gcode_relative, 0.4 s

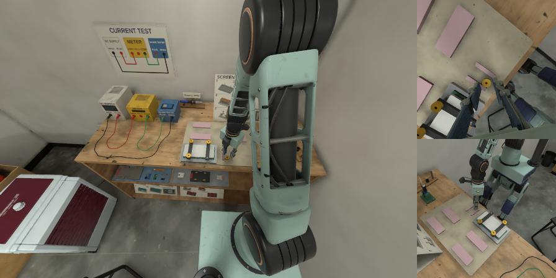R 410 50 56, 1 0 -100, -65 -76 0, 34. Base. Camera -5 138 692, 63 3 -78, 4 -100 0

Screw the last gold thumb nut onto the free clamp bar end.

G91 G1 X-0.9 Y0.5 Z-13.8 A0.0 B0.0 C3.8 S33.9
